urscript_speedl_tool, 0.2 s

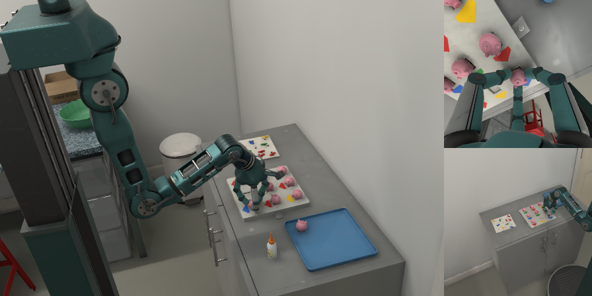R 0 905 1106, 0 100 1, -79 0 -61, 26, tips 0 -22 152, 19 11 152, -18 10 153. Base. Camera 943, -6 53 84, 99 11 0

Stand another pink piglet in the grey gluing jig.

speedl(in_tool([0.002, 0.001, 0.002, 0.00, 0.00, 0.00]), a=5)
rq_move(206)
set_thumb([0.000, -0.037, 0.011])
set_index([0.046, 0.025, 0.016])
set_middle([-0.046, 0.031, 0.021])
set_base([0.000, 0.000, 0.00])
